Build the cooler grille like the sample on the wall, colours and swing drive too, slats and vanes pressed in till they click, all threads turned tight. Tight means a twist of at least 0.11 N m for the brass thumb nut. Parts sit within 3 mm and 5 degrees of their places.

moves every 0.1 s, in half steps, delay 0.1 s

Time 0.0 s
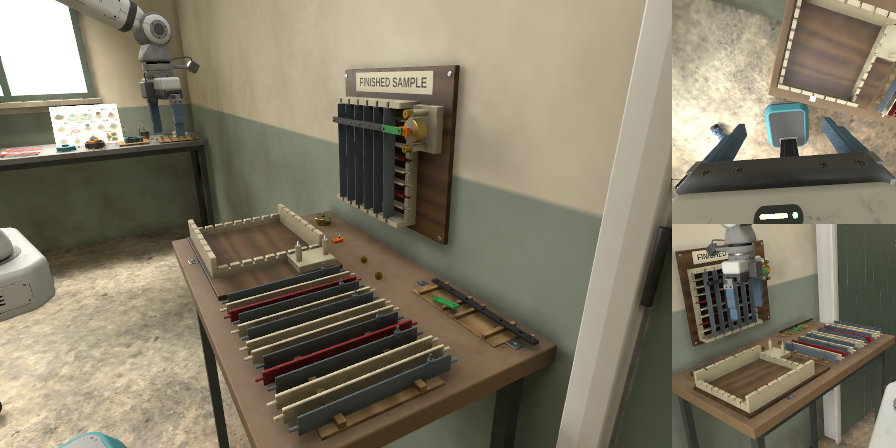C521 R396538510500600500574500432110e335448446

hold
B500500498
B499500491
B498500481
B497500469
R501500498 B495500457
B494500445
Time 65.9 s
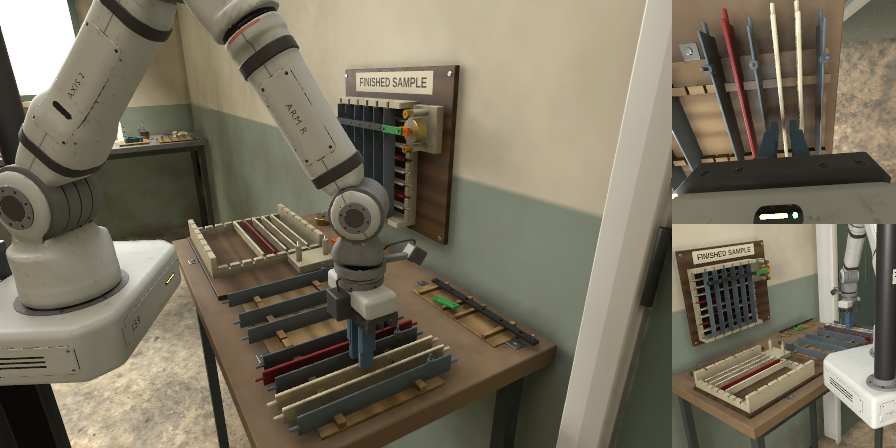C521 R510606374500600500548500412015e455470386

R499524502
R500516500
R500508500
R500504500
hold
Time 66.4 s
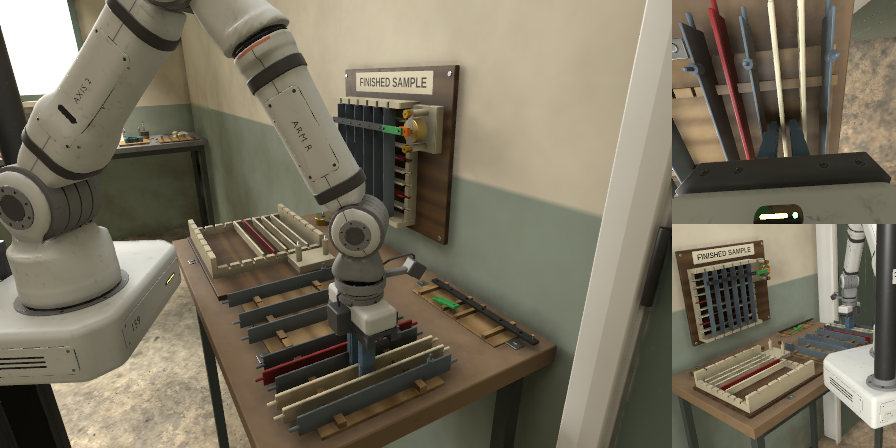C521 R510611374500600500548500412015e459474385

hold
hold
R500498500500500500485
hold
R500500500
hold
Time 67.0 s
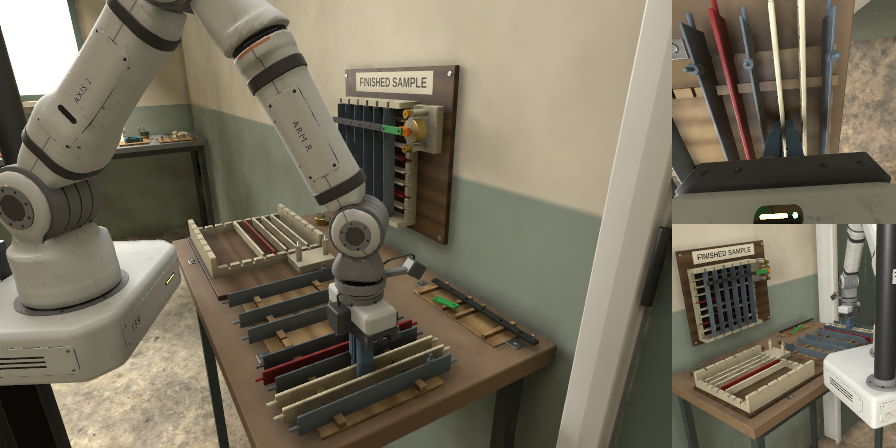C521 R510611374500600500548500412005e459474385

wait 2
R500494500
R500482500
R498458499
R497430501
R493416512500498500500
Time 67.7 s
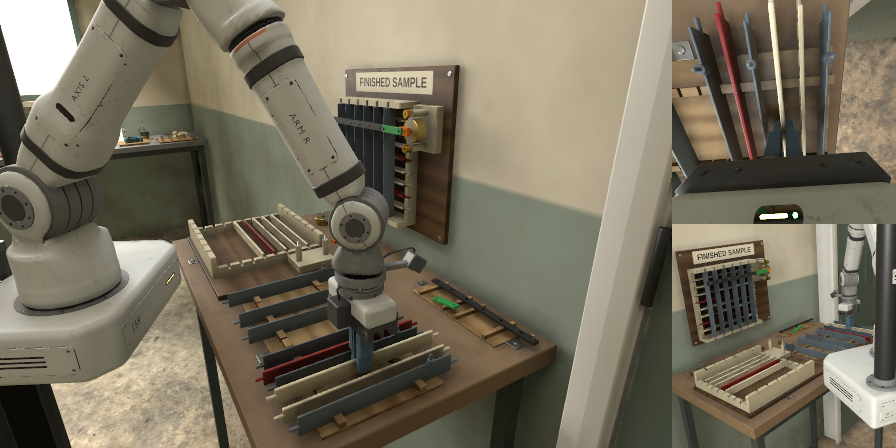C521 R510607374500600500548499412004e456471386

R483416529500492500500
R468436551500482500500
R454466570502472501500
R448488585502466501500
R445498590500466500500
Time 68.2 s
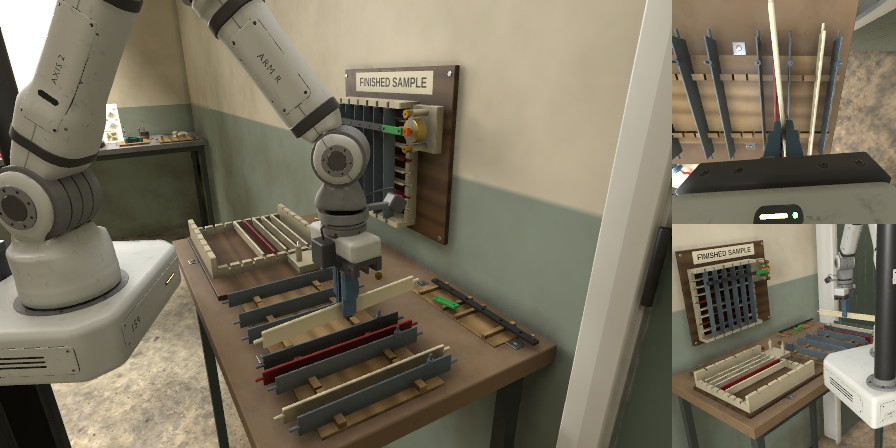C521 R503589384501600500558499419004e442460393

R442500591500466500500
R442500591502466501500
R442500591502466501500
R442500591502466501500
R442500591502466501500
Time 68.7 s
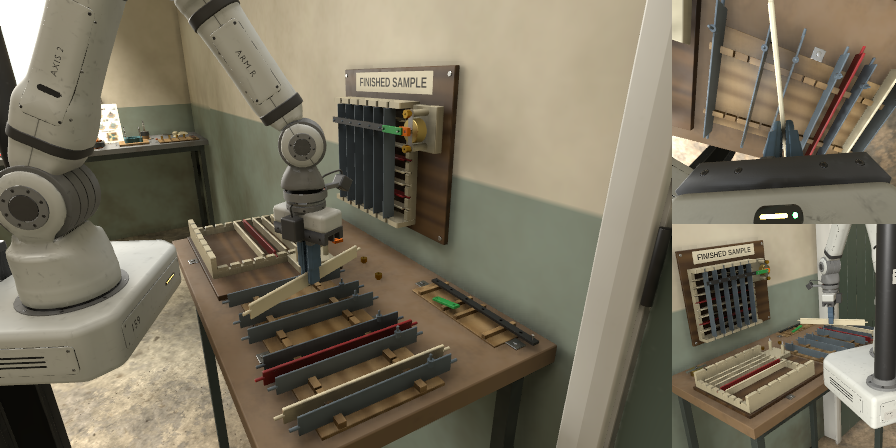C521 R488588409501600500581499441004e432455404

R444500592502466501500
R444500592500466500500
R443500594500466500500
R441500593502466501500
R444500592502466501500
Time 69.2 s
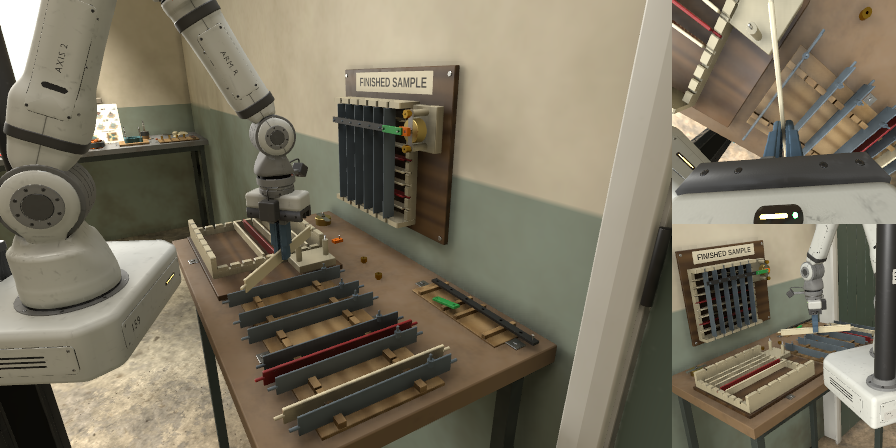C521 R473589434501600499595499470004e424452414

R444500592502466501500
R444500592502466501500
R444500592502466501500
R444500592502466501500
R443500594501464503500
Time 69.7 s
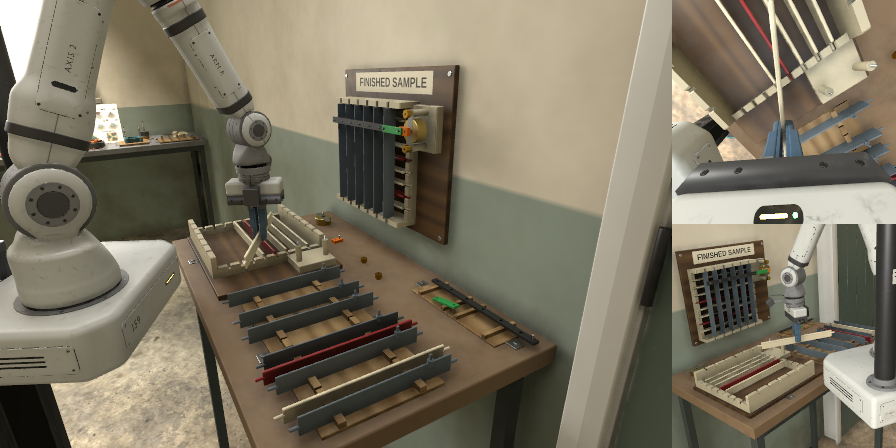C521 R457589459501600500600499501004e418452424

R443500594501464503500
R444500595502466501500
R444500595502466501500
R447508587500468500500
R453526577500470500500
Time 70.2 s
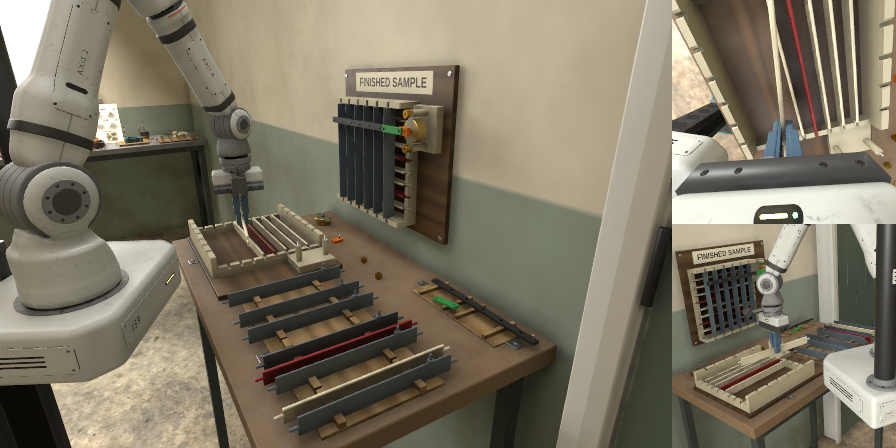C521 R442589484500600500594500533004e413455436

R467542557502478501500
R483554534
R495550513502498501500
R500534504
R500520500
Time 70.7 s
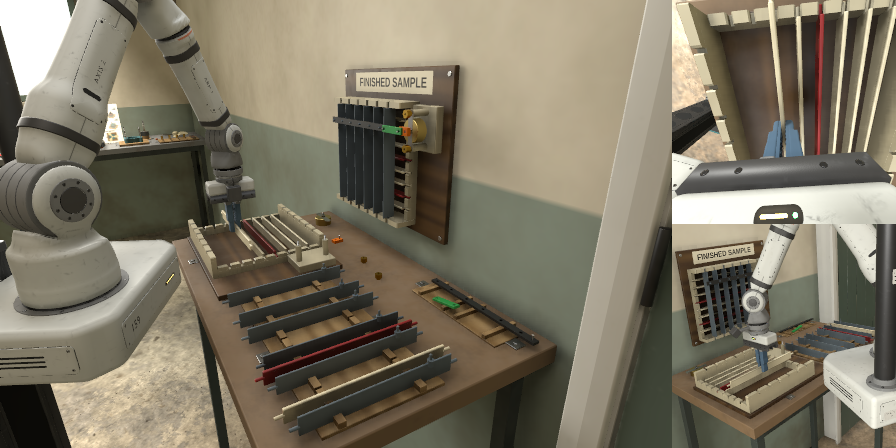C521 R434599496500600500588500548004e413462450

R500510500
hold
R500500500
hold
hold
R500506500
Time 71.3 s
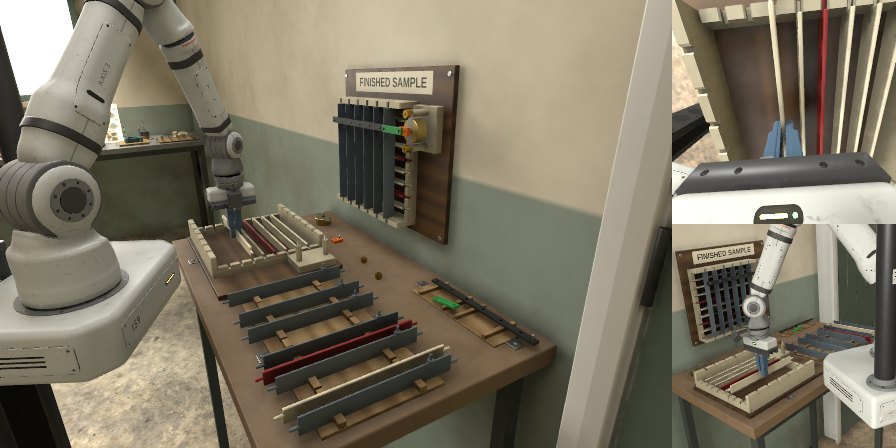C521 R434602497500600500588500548004e414463452

R503514499
R503516499
R500516500
R500514500
R500516500
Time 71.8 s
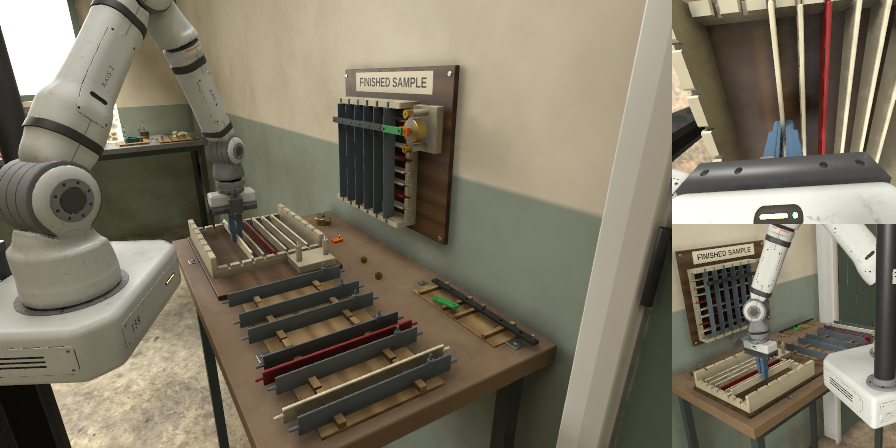C521 R434606497500600500588500548004e415465454

R500516500
R500514500
R500512500
R500514500
hold
hold
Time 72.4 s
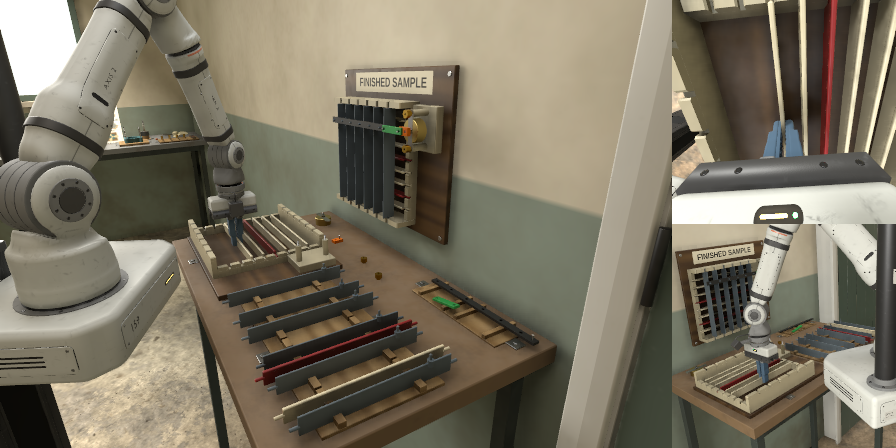C521 R434608496500600500588500548004e416467456

R500510500
R500506500
R500504500
R500500500
hold
hold
R500500500500500500511
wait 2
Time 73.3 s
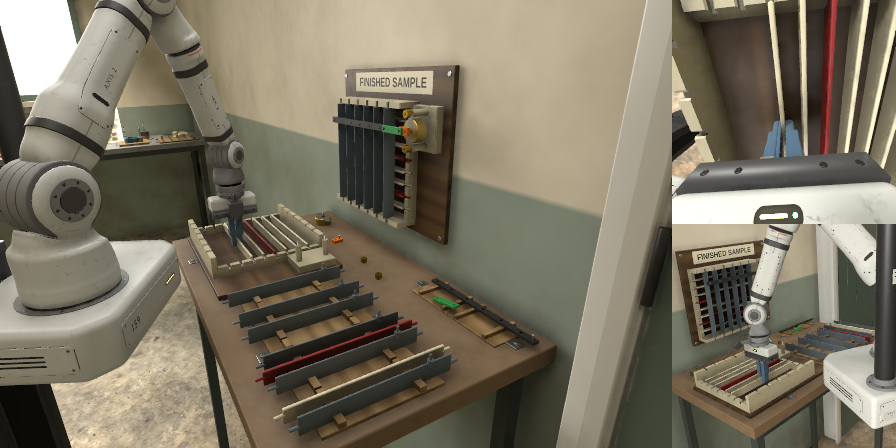C521 R434608496500600500588500548012e416467456

hold
R500492500
R500480500
R505466491500504500500
R514456476500510500500
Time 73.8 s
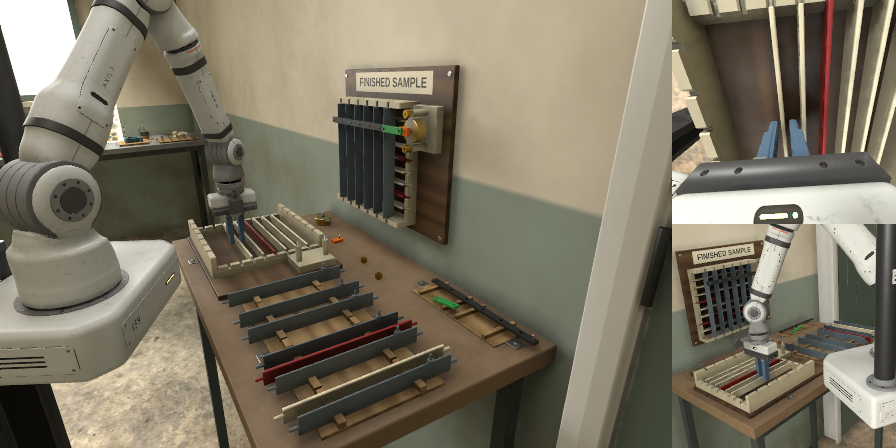C521 R434605496500600500588500548015e416466455

R529460454500518500500
R546480430500528500500
R556496412500536500500
R559500407500538500500
R559500407498538499500
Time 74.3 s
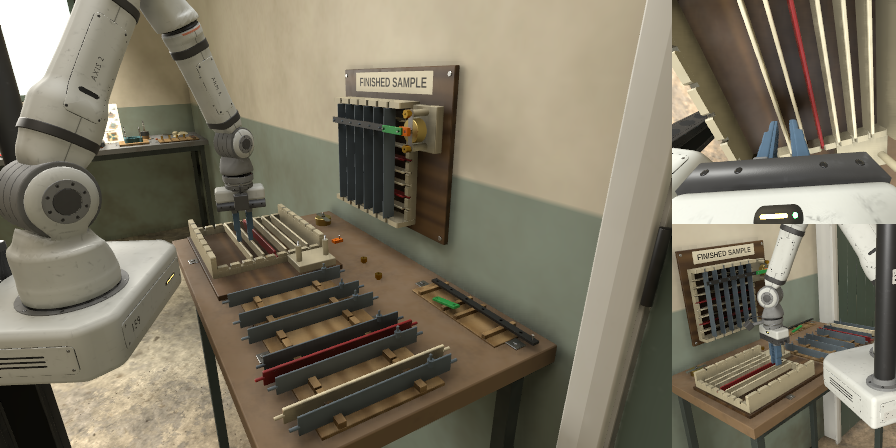C521 R445599480500600501597500525015e418459442

R559500407498538499500
R559500407498538499500
R560500405498540499500
R559500407498540499500
R559500407500538500500
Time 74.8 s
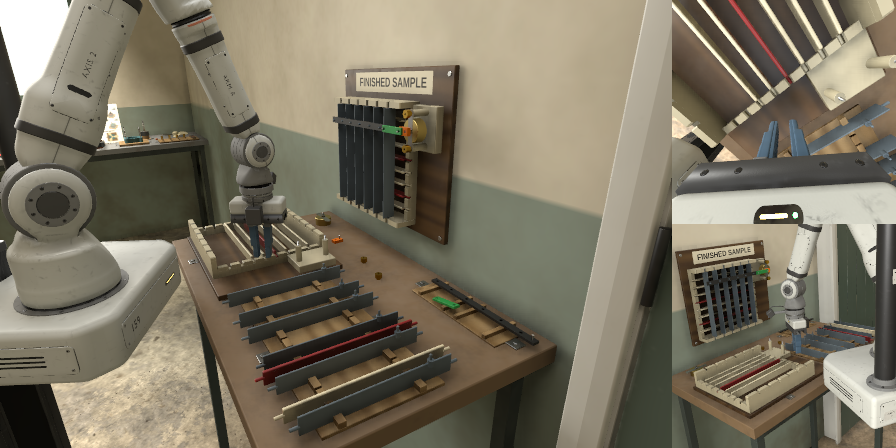C521 R461599454500600500599500489015e426457429

R559500407500538500500
R562500406498538499500
R561500408498538499500
R559500407498538499500
R560500405498538499500
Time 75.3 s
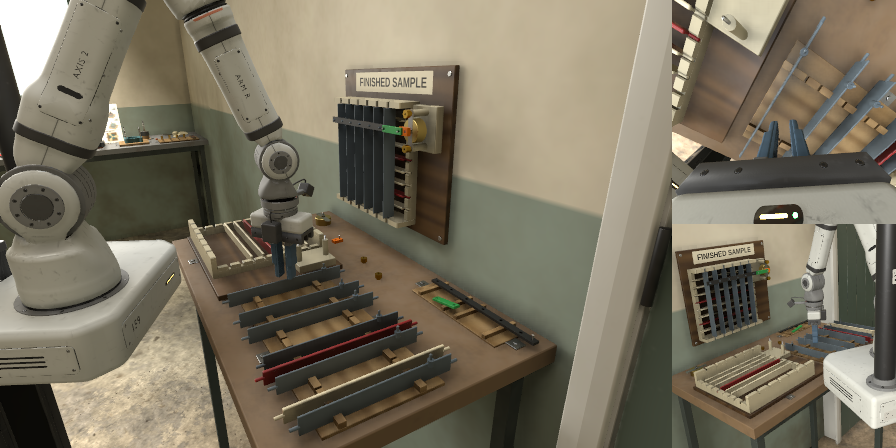C521 R478599427500600501588500452015e436457413

R562500406498538499500
R562500406498538499500
R560500405498538499500
R559500407498538499500
R561500408498538499500
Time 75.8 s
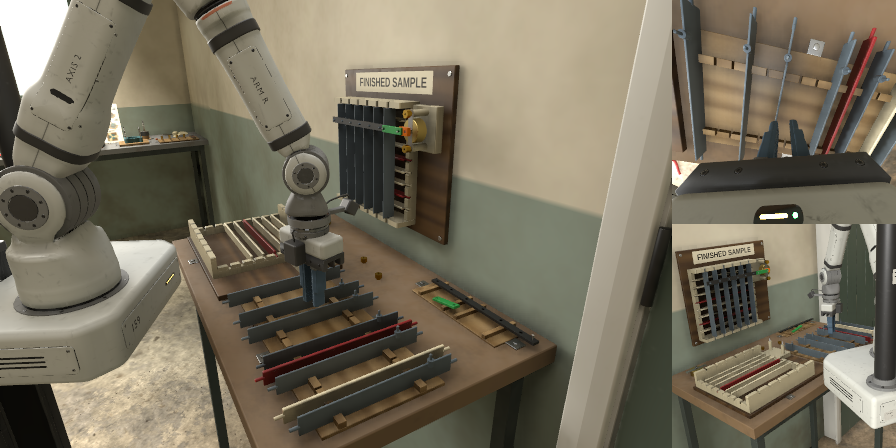C521 R494599401500600500566500424015e444461400

R553504417500534500500
R541508434499528502500
R527512458497518501500
R514514480498508499500
R506514494
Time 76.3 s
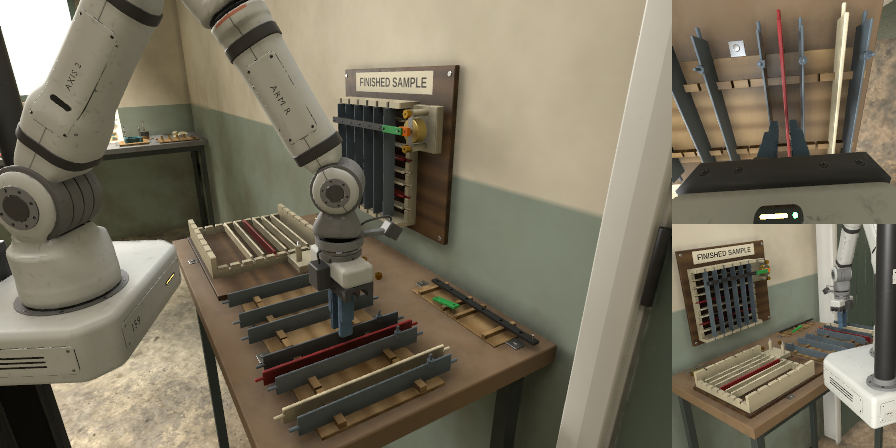C521 R503601386500600500548500412015e449465393

R503510499
hold
R500500500
hold
hold
hold
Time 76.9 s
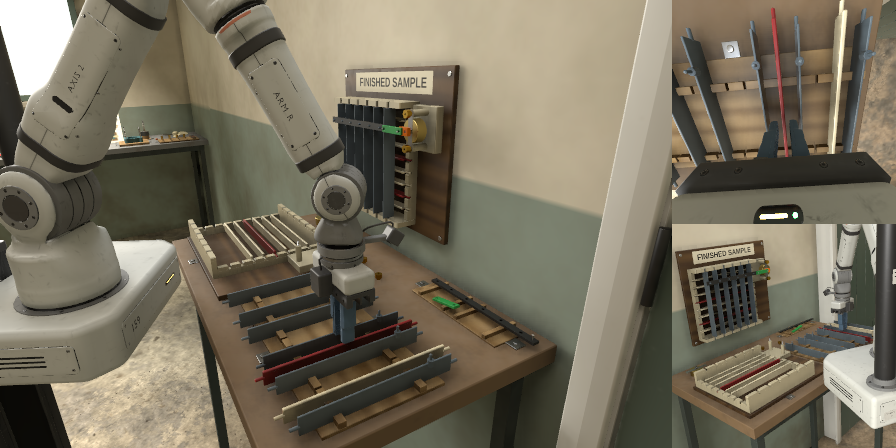C521 R504603386500600500548500412015e451466392

R500510500
R498522499
R500530500
R500530500
R500524500
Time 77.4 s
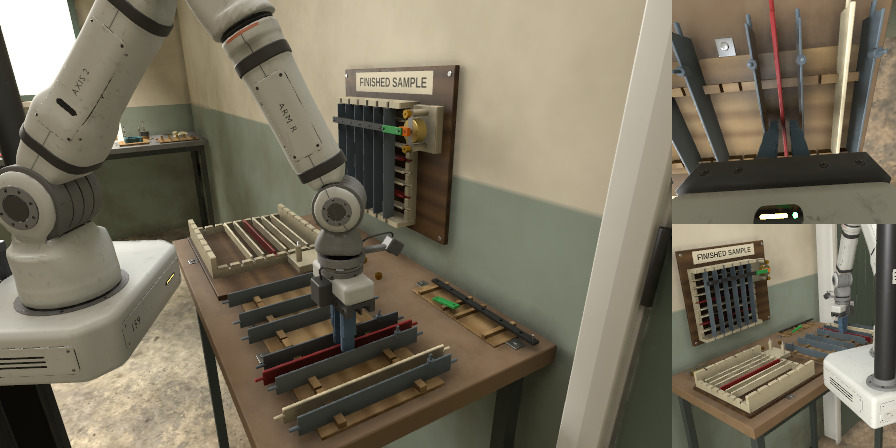C521 R503608386500600500548500412015e454468392

R500516500
R500510500
R500504500
hold
hold
R500500500500500500485
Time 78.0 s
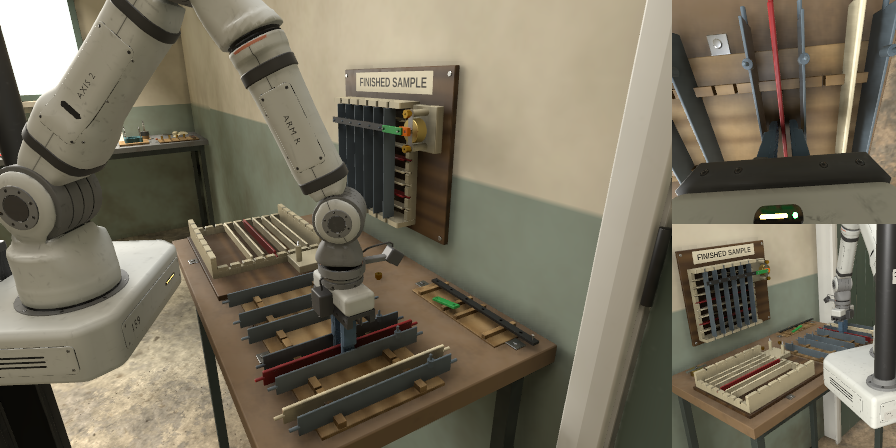C521 R504611386500600500548500412015e457471392

hold
hold
hold
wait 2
R500492500
R500480500
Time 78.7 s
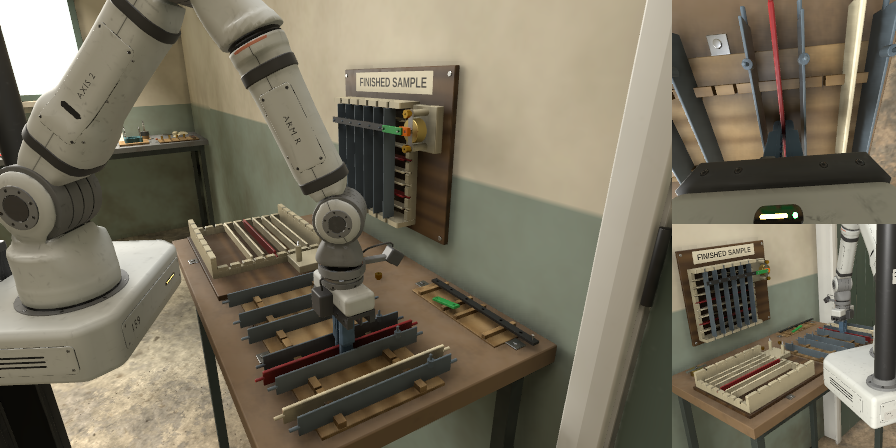C521 R504611386500600500548500412004e457471391

R497456501
R497430501
R491416511500496500500
R481418528500490500500
R465438547500482500500
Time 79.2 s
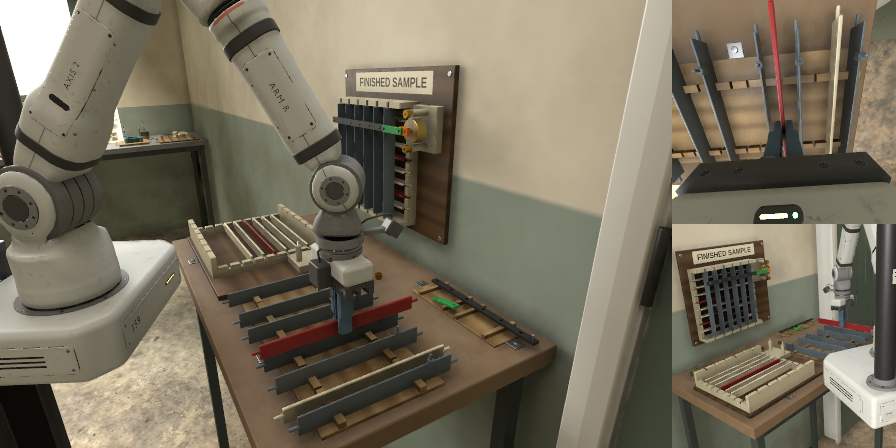C521 R503597387501600500549500413004e447463393

R452466567500472500500
R445488579500464500500
R440498586501462503500
R437500588501462503500
R437502588502462501500
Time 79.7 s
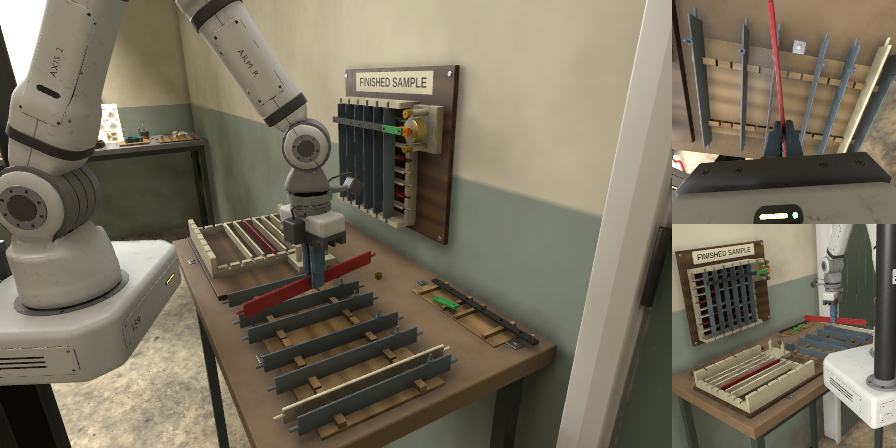C521 R491588405500600499570499429004e433455402

R437500588502462501500
R438500586500464500500
R437500588500464500500
R437500588502462501500
R437500588502462501500
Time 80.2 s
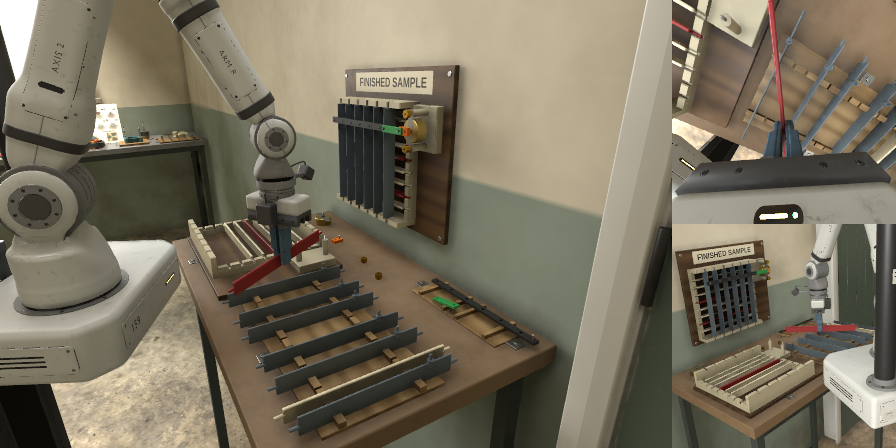C521 R472588431501600499592499460004e422452413

R438500589502462501500
R438500589502462501500
R437500588502464501500
R437500588502464501500
R438500589502462501500
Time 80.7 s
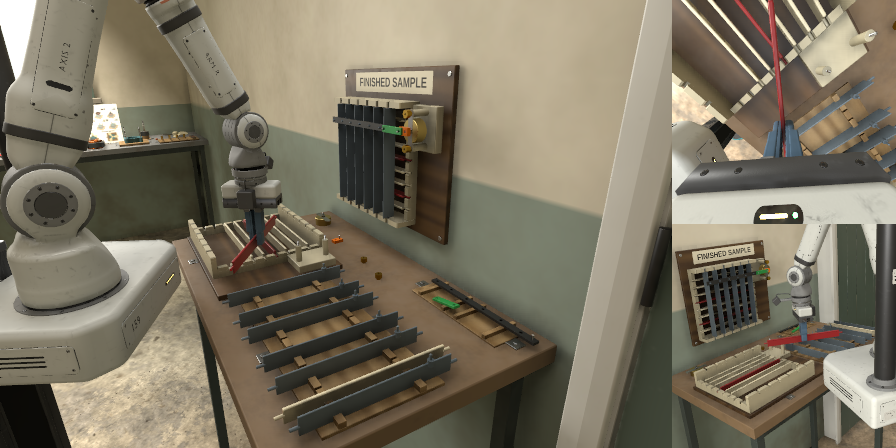C521 R457588453501600499600499490004e417451421

R437502591502462501500
R437500591502462501500
R438500589501462503500
R438500589501464503500
R443510582502466501500
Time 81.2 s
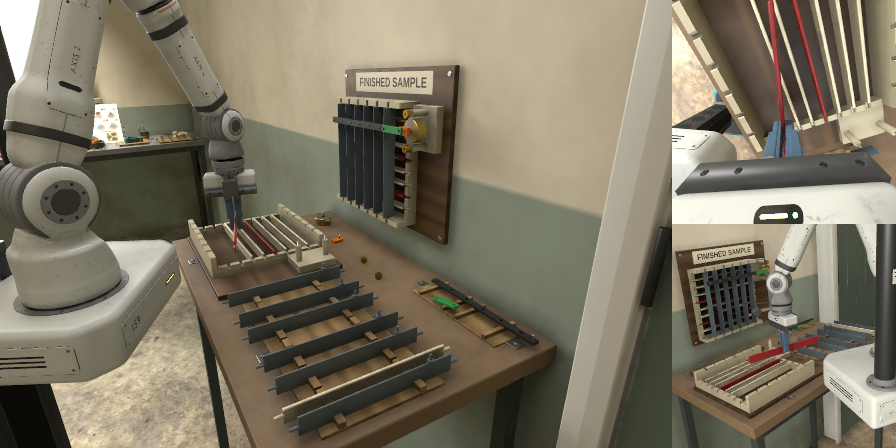C521 R440588476501600500597500526004e411453431

R451526571502468501500
R464542553502476501500
R481554533502488501500
R491550516
R497536505
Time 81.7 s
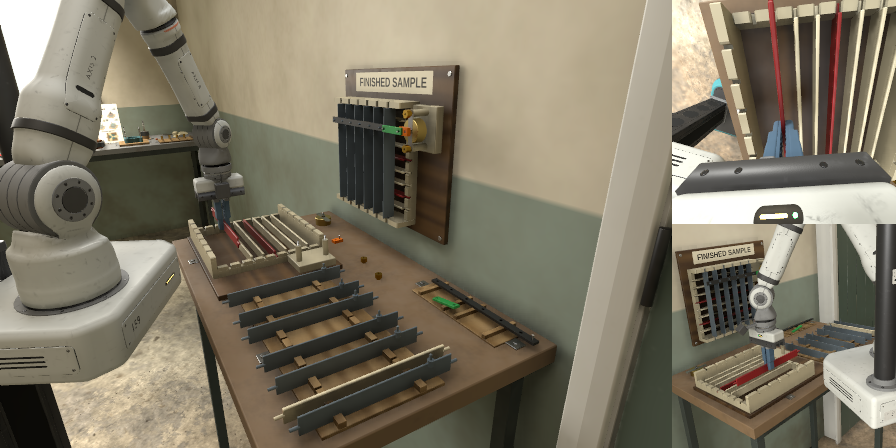C521 R428597493500600500588500548004e409459446

R500520500
R500510500
R500504500
hold
hold
